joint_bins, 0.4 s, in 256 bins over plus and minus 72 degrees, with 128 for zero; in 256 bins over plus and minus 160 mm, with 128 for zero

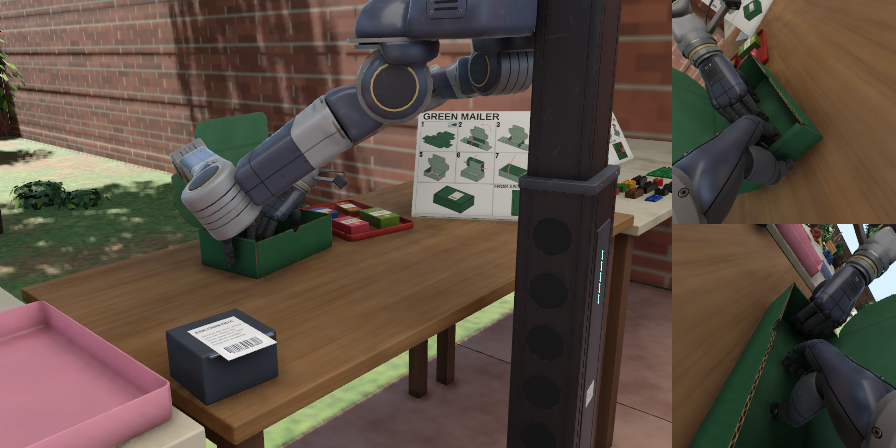R joints 31 77 -113 75 109 -30 -55, 529 -48 797, 18 0 -98, 15 99 2, 55, tips 11 14 123, 19 85 125, 4 81 125, -12 82 122, -27 84 109. L joints 32 59 -76 68 81 -74 -69, 523 103 811, 9 14 -99, 10 98 15, 4, tips 15 -41 123, 21 -60 124, 4 -59 124, -12 -58 120, -27 -60 109. Torso joints 566. Base. Camera -386 1028 1255, 55 -79 -28, -82 -57 -3

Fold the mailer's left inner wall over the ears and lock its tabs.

126 134 120 139 122 138 145 144 128 128 128 128 128 128 128 128 128 128 128 128 128 128 128 137 125 125 139 125 126 130 0 128 128 128 128 128 128 128 128 128 128 128 128 128 128 128 127 128 128 128
